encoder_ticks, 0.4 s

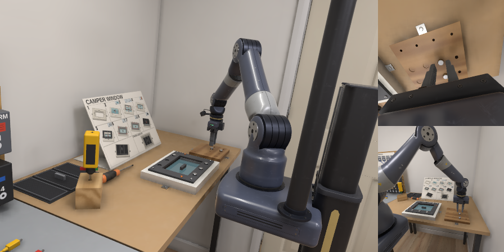R joints 53 52 77 0 51 -54, 367 -407 54, 0 0 -100, 2 -100 0, 26. Torso joints 532. Base. Camera -28 899 481, 37 -90 -25, -91 -40 11
2651,2641,2929,2050,2623,1432,26,532,0,0,2048

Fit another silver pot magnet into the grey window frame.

2650,2657,2930,2051,2606,1432,26,532,0,0,2048
